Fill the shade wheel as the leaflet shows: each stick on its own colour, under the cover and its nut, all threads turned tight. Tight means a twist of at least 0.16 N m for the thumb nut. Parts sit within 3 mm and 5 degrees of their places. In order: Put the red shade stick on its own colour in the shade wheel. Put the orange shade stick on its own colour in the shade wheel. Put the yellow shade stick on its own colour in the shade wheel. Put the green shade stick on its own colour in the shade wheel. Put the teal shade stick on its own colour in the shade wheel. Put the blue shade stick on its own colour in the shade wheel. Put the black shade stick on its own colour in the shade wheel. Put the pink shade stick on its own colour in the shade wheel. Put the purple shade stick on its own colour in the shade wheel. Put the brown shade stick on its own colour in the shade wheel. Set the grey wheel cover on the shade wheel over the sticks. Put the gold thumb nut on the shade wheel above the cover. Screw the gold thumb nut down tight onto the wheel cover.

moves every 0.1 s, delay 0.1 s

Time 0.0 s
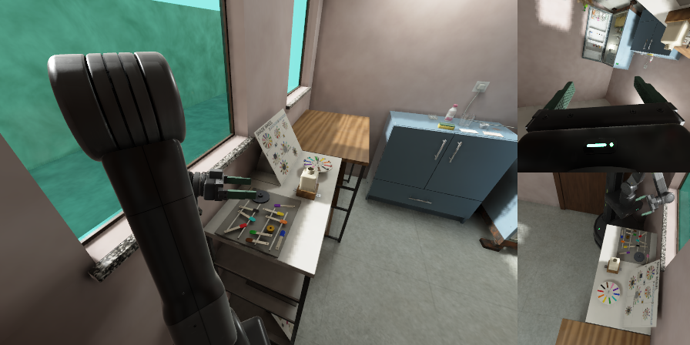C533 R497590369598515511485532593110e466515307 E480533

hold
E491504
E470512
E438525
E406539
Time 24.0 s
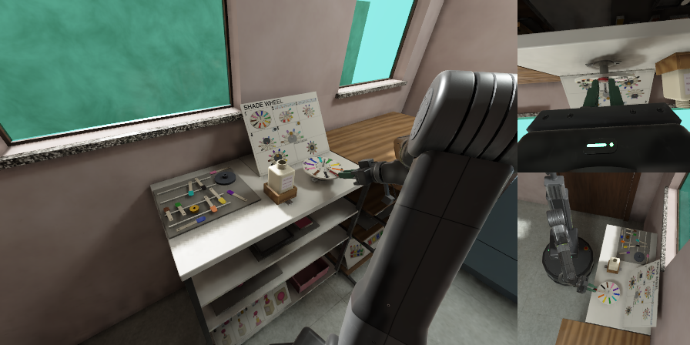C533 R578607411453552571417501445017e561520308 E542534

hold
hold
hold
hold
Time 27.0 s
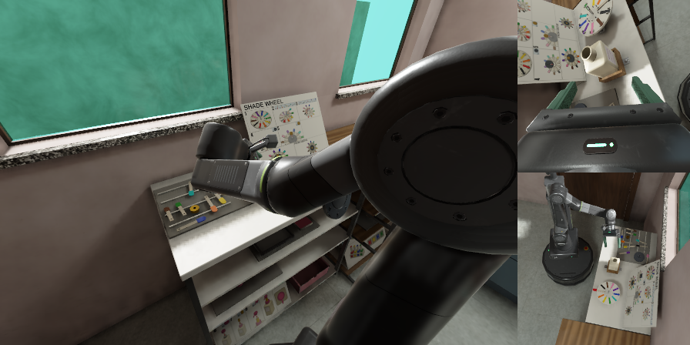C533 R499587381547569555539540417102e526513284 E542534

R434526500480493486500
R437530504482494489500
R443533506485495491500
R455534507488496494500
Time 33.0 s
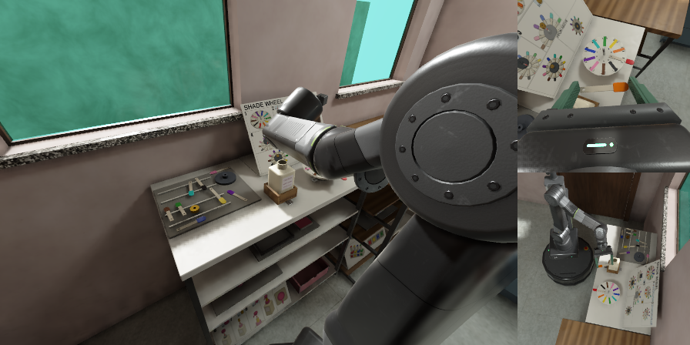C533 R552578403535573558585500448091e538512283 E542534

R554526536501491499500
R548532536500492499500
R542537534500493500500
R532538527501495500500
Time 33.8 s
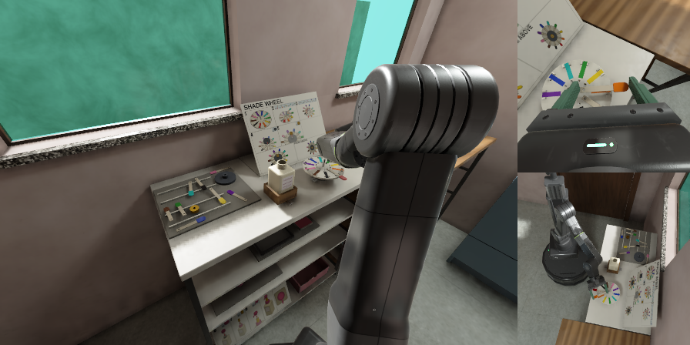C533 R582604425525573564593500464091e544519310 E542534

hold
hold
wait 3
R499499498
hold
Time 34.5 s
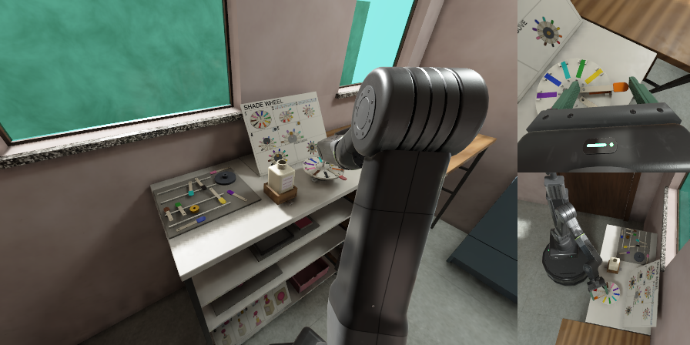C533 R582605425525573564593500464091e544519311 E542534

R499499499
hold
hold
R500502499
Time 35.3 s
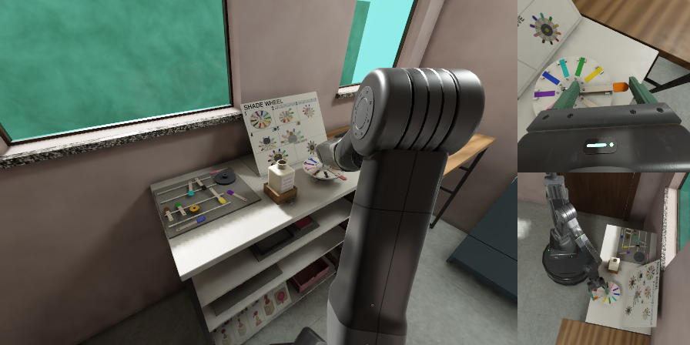C533 R582608425525573564593500464091e544519312 E542534

R500503499500500500510
R500502499500500500505
hold
hold
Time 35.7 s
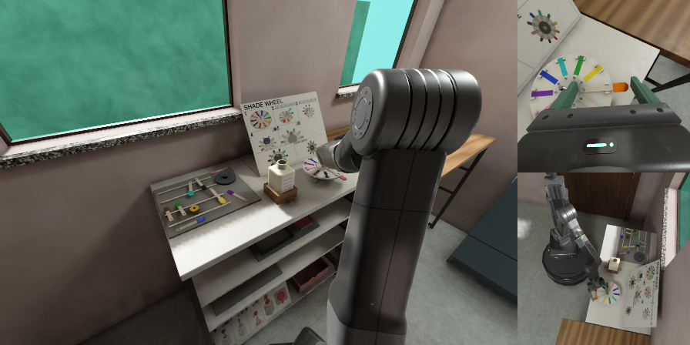C533 R582609425525573564593500464096e544519312 E542534

hold
hold
R500493499
R500485499
R496472498500499499500
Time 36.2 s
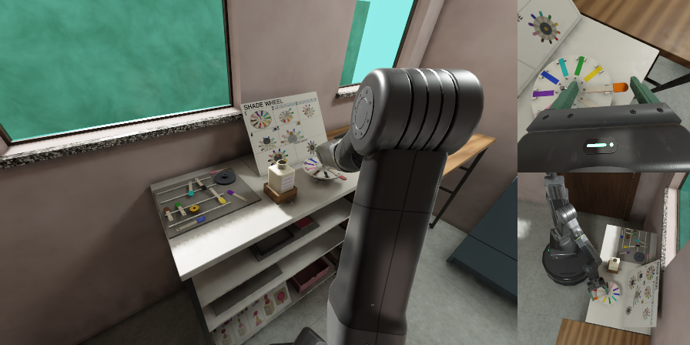C533 R582606425525573564593500464096e544519311 E542534

R490461496498497499460
R478453492495494498460
R466450488492491497460
R455454485490489497460
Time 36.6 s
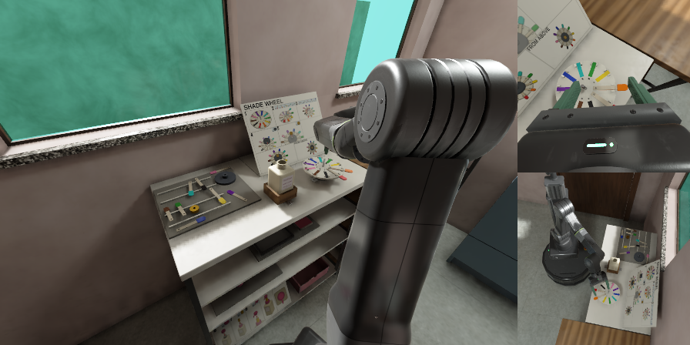C533 R573587422522576561596495472066e541515301 E542534

R448461483489487497465
R443470481488486497500
R440477479488485497500
R437485479488484497500
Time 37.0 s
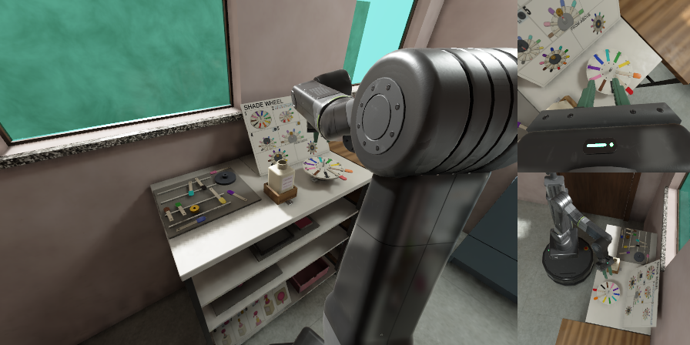C533 R549573414514585551599487494031e537513293 E542534

R435491479489484498500
R434497479489484499500
R435503478489484500500
R435510479490483500500
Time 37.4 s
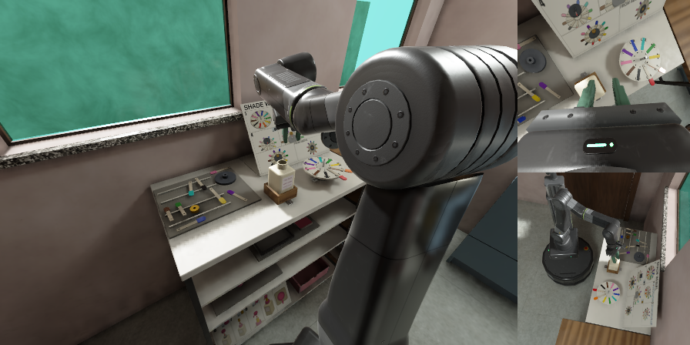C533 R521571405506592539597485520031e533513292 E542534

R436516479490483500500
R438524479491483501500
R441531480492483502500
R446538482492484502500
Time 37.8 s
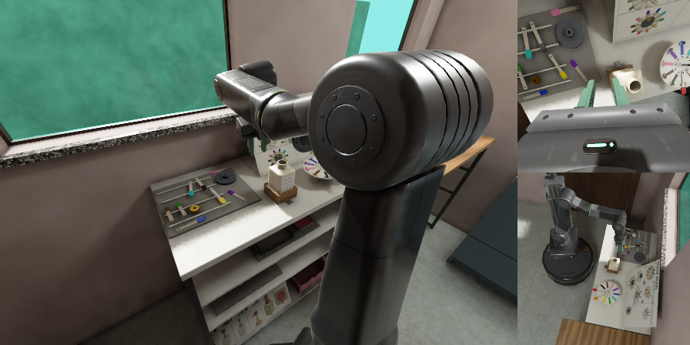C533 R494581396497596527588490546031e527514294 E542534

R450544483492485502500
R455548485494486503500
R462549487495488503500
R473546490496491502500
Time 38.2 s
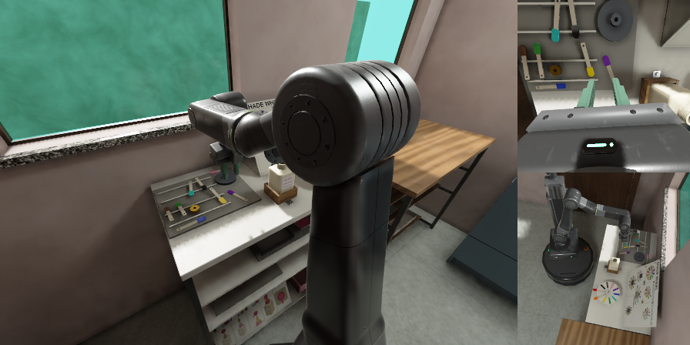C533 R474601390490598516577497564031e519517300 E542534

R483539494498494502500
R491527496499497501500
R497517498
R500507499
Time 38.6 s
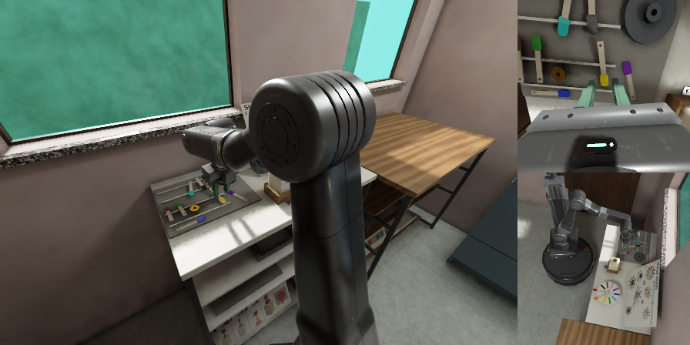C533 R469613388489598513573500568031e514520304 E542534

hold
R501500500
hold
hold
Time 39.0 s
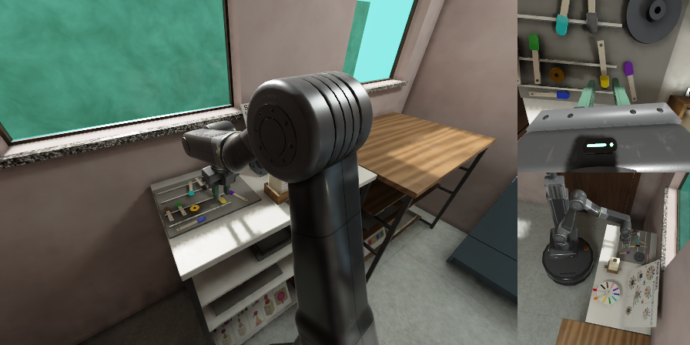C533 R469614388488598513573500568031e514520304 E542534

hold
hold
R501499500
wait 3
R501503500
R501507500
R501511499
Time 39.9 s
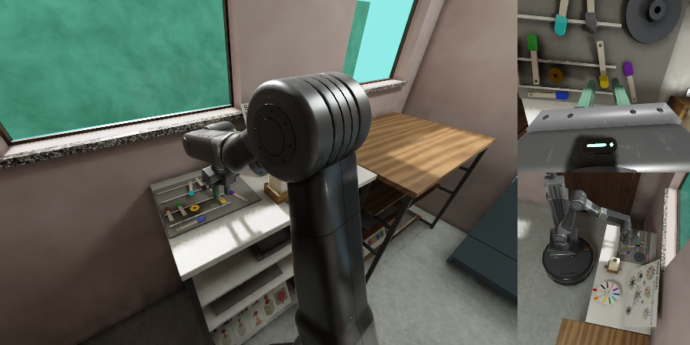C533 R469616388488598513573500568031e514520305 E542534

R502512499501499501500
R502509500
R501505500
R500502499
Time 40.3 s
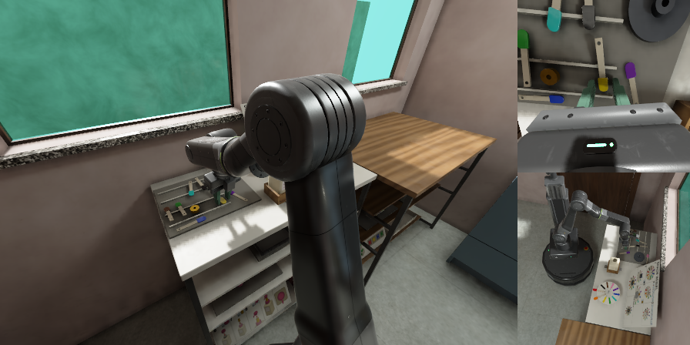C533 R469620388488598513573500569031e513520306 E542534

hold
hold
R501500500500500500469
hold
hold
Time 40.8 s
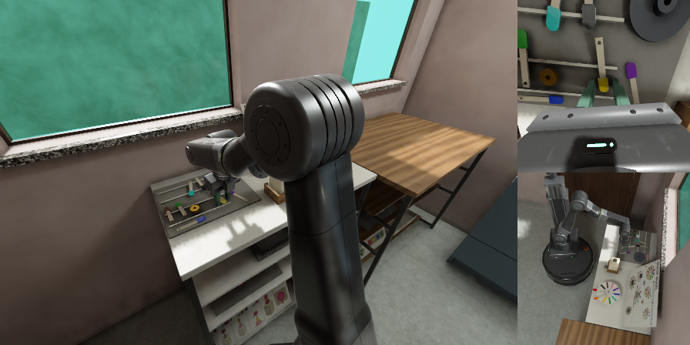C533 R469620388488598513573500569018e513520306 E542534

hold
hold
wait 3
R500492500
R501483500
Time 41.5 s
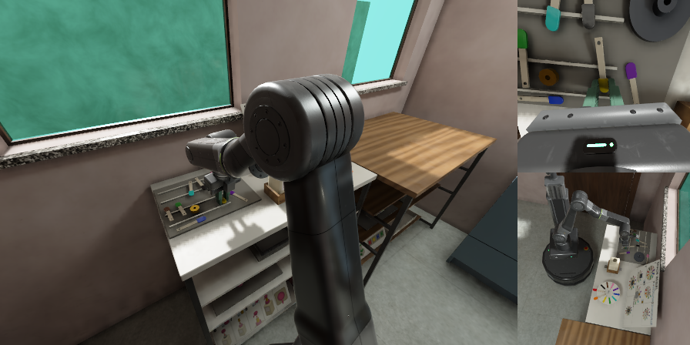C533 R469619388488598513573500569017e513520306 E542534

R507471499
R514460498500499499500
R525450497499497499500
R537446497499496499500
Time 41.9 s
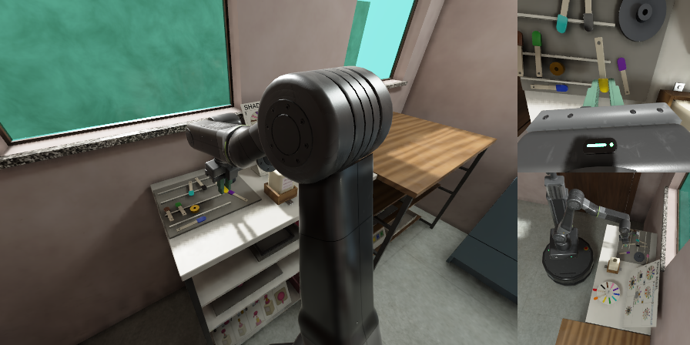C533 R475603387488598513571499570017e520517300 E542534

R547448498499495499500
R553454501499493498500
R559463505498491497500
R564471509498490497500
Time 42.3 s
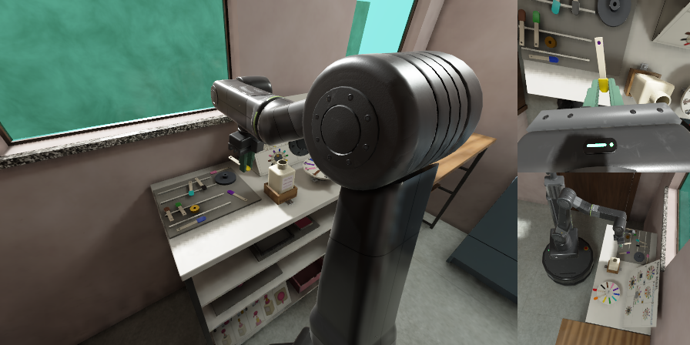C533 R497583388489599510564499577017e529514294 E542534

R567480514498488497500
R569489518498487496500
R569498522497486496500
R568504525497485496500
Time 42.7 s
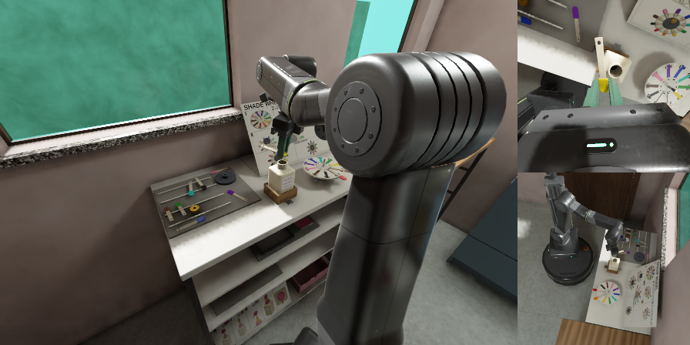C533 R526577396492600505548500588017e534515300 E542534

R567509527497484497500
R566512529497483497500
R564516531496482497500
R561520533496481497500
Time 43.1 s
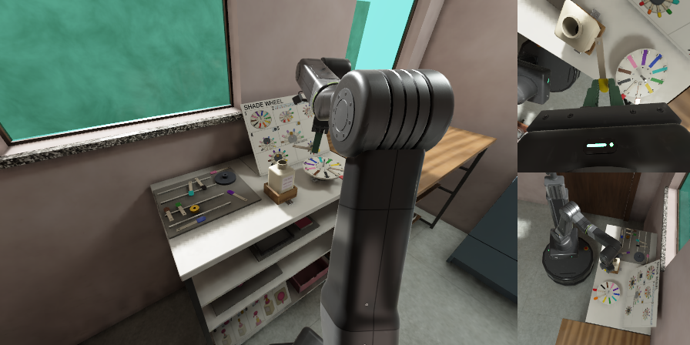C533 R554581408495600498524503597017e540522319 E542534

R558524535496480497500
R555527537496480498500
R550531538495480498500
R545533536495480498500
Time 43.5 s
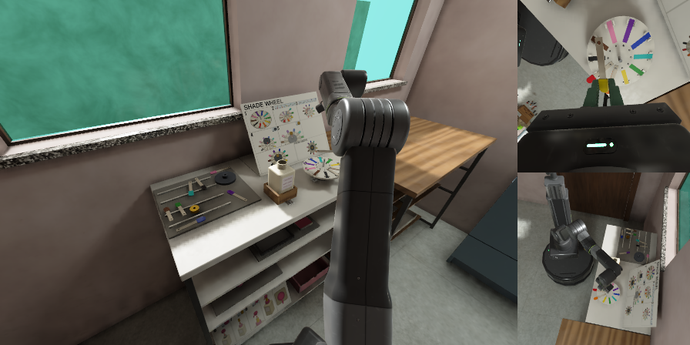C533 R578593424500599490494510599017e549539342 E542534

R534533530496483499500
R524530522497488500500
R513523512499493500500
R506515505500497500500
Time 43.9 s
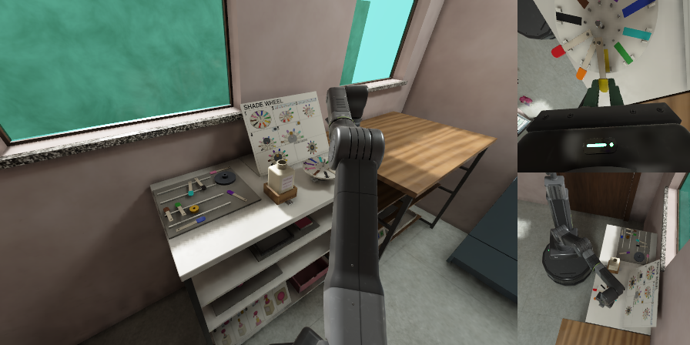C533 R589606434502599485476515596017e555556357 E542534

R502506501
R500502500
hold
hold
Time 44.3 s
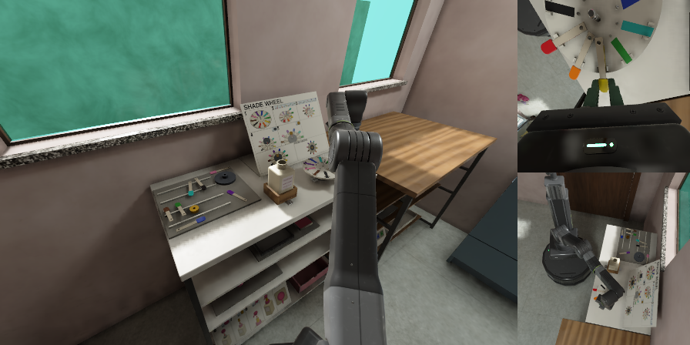C533 R589608435503599485475515596017e555556358 E542534

hold
hold
R500499498
R499499498
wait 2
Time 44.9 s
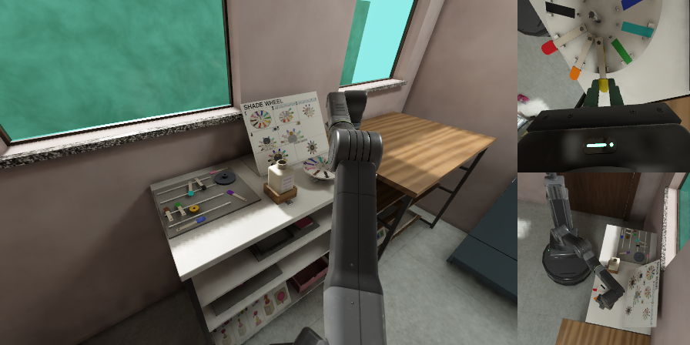C533 R589608435503599485475515596017e555556357 E542534

hold
R500501498
R500503498
R500504499
R500504499
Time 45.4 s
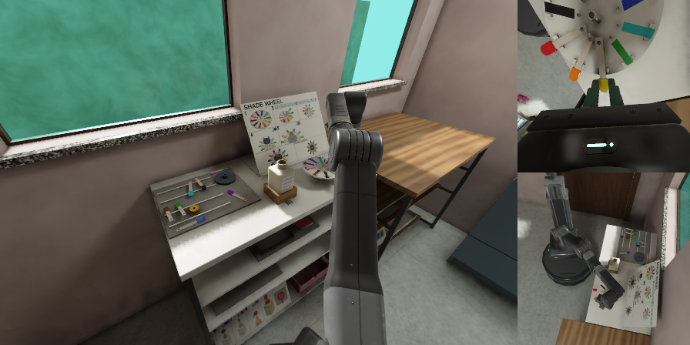C533 R589609435503599485475515596017e555556357 E542534

R500504499
R500503499500500499514
hold
hold
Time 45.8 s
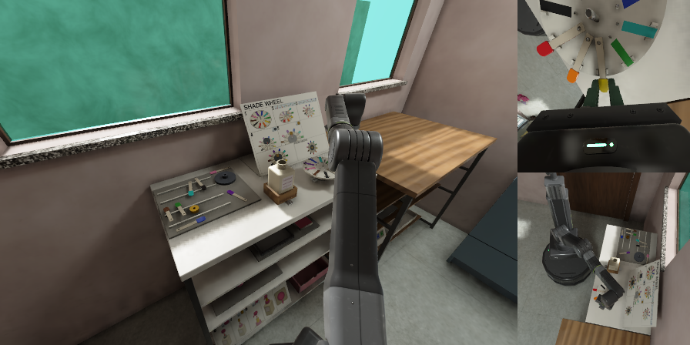C533 R589611435503599485475516596017e555556357 E542534

hold
hold
hold
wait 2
R500496498
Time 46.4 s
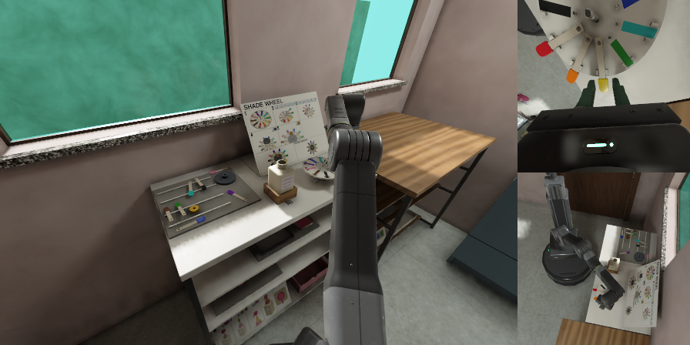C533 R589611435503599485475516596031e555556357 E542534

R500492498
R500488497
R499487493501501501500
R495488482502503501500
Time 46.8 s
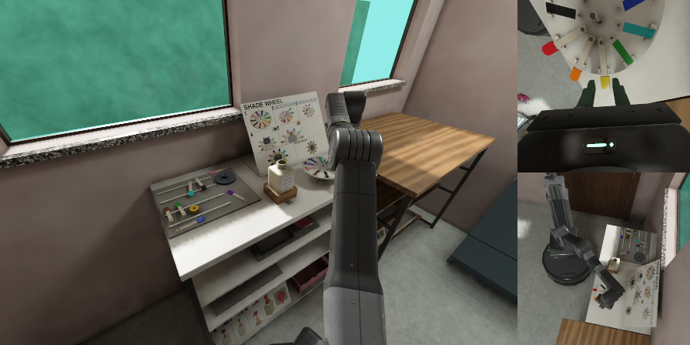C533 R589607434503599485476515596031e555554356 E542534

R490490468502504501496
R485492453503507501500
R480495442505509502500
R475497438505510502500
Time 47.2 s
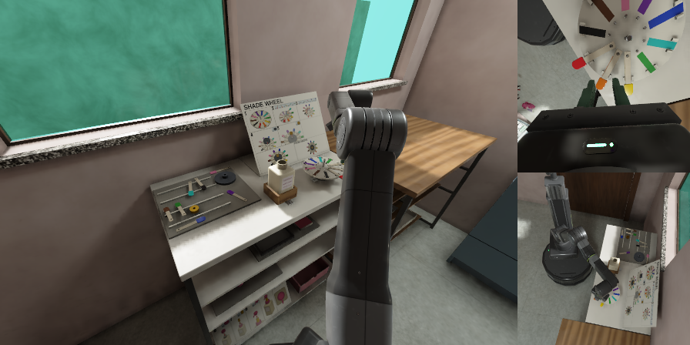C533 R583604415500600491485509598027e551533335 E542534

R470499439505511502500
R465500442505512503500
R460500444505512504500
R454500448504512505500
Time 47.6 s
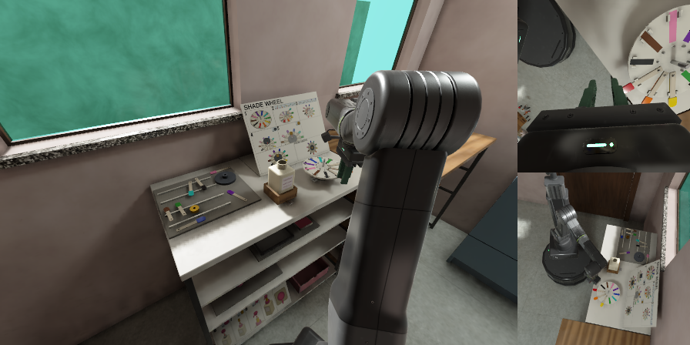C533 R568604391495600500502501600027e544517307 E542534

R450501453504513505500
R446501459505513505500
R442502464505513505500
R438502469504513506500
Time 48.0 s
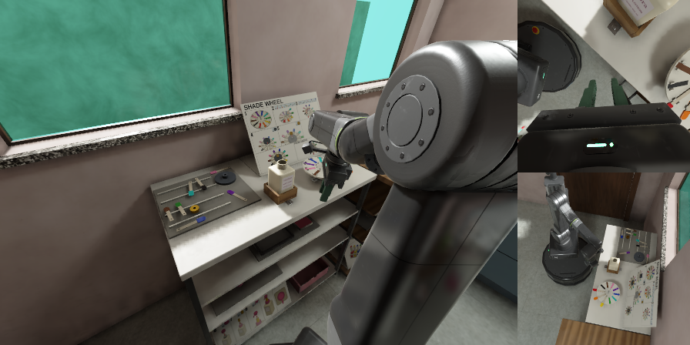C533 R545605372489599509522494597027e539512282 E542534

R436502474504513506500
R435502479504513507500
R433503483504513507500
R431503489504513508500
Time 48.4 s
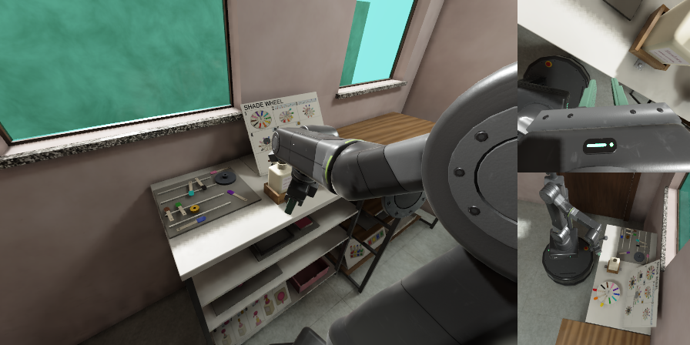C533 R516607363483597518542490590027e541511269 E542534

R430502494504513508500
R430502500503513508500
R430503505503512509500
R430503511503511509500
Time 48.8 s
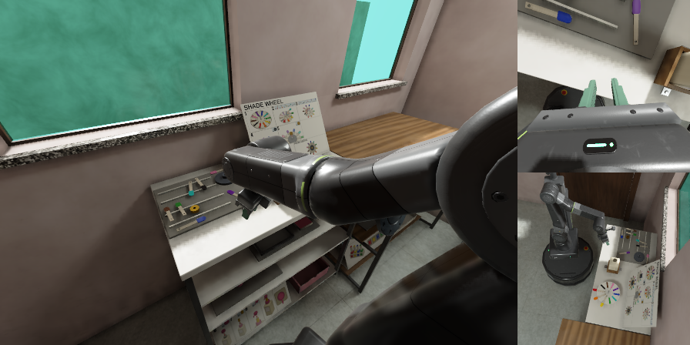C533 R486608361477593528560491580027e539511273 E542534

R431503516503511508500
R432503522503511508500
R433503526503510509500
R435503529502510509500
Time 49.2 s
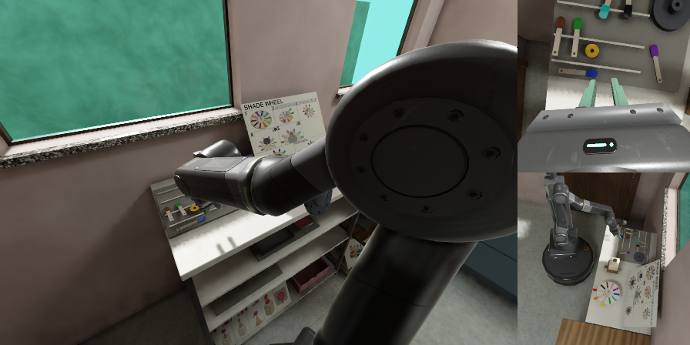C533 R457609370471589536573496568027e524513285 E542534

R440504530502509508500
R450505528502507507500
R461506523502505505500
R474506516502504504500
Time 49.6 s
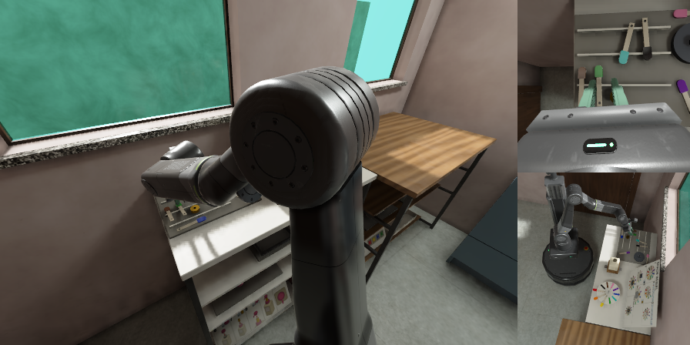C533 R436612380468585541580502559027e509519295 E542534

R486506510
R495502505
R499501502
hold
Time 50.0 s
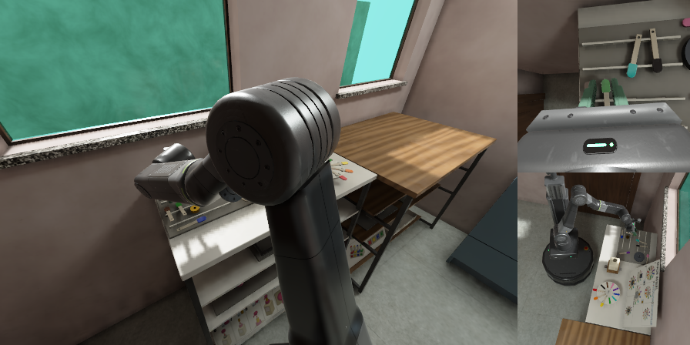C533 R432613383467584542582503558027e505520298 E542534

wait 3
R502499501
hold
hold
R501500500
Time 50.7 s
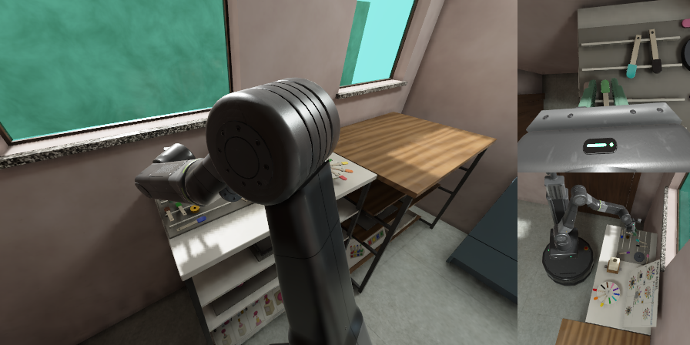C533 R432613383467584542581503558027e505520298 E542534

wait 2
R501503500
R501507500
R501510500500500499500
R501511500
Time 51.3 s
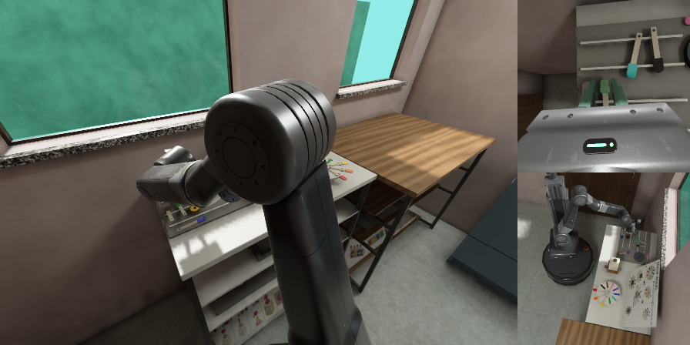C533 R432616384467584542581502558027e504521299 E542534

R501509500500500499500
R501506500
hold
R501500499
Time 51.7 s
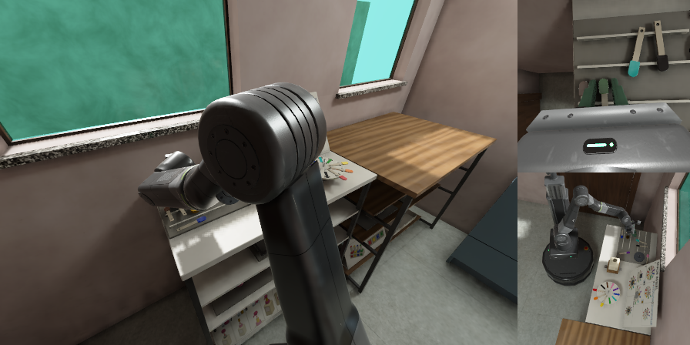C533 R432619384468585542582502558027e503522300 E542534

R501499499500500500473
R501499500
hold
hold
hold
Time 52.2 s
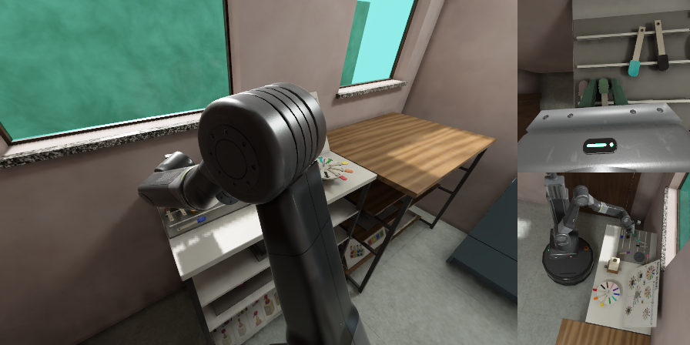C533 R432619384468585542582502558021e503522300 E542534

hold
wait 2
R501493500
R503484500
R509471503500503501500
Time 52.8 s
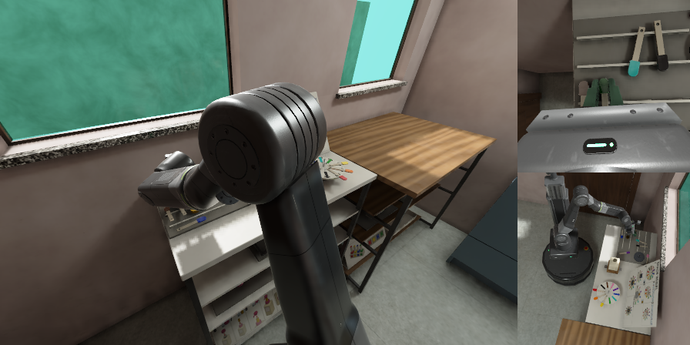C533 R432617384468585542581502558016e504521299 E542534

R518461508501505501500
R532454515501509501500
R545453521501513501500
R554457525501515501500
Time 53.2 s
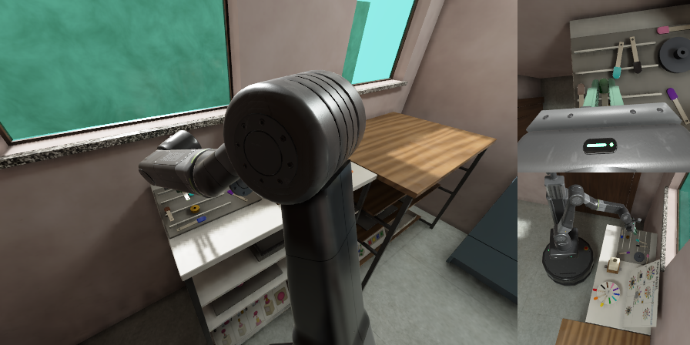C533 R442600388471584546587502549016e515517294 E542534

R559462528502515501500
R562469529502516501500
R564474529502516501500
R566479530503516501500
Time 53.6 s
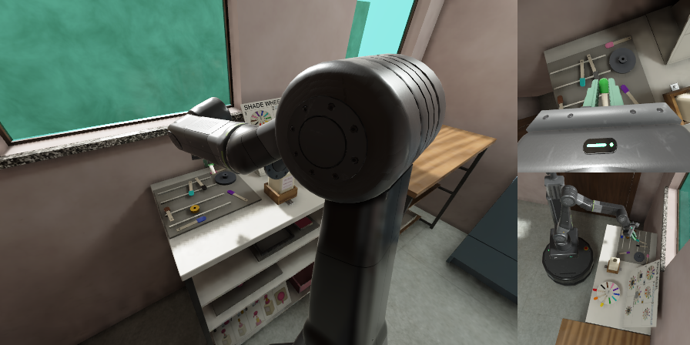C533 R468585400481582554596504528017e524514291 E542534

R568483531503517501500
R569487531503517500500
R570491531502516500500
R570495531502516500500
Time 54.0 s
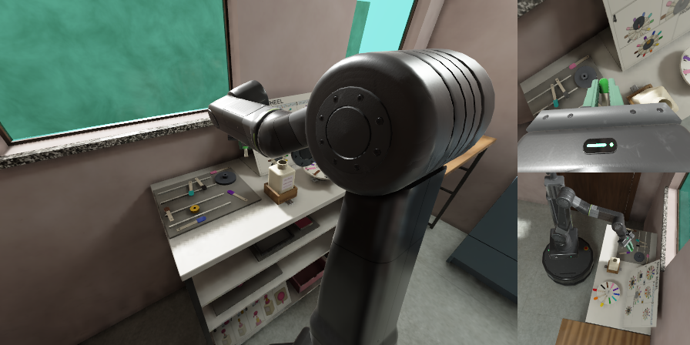C533 R497578414493580560600505505017e529514294 E542534

R570498531503517500500
R569501531503517500500
R570505531503516500500
R570509530503517500500
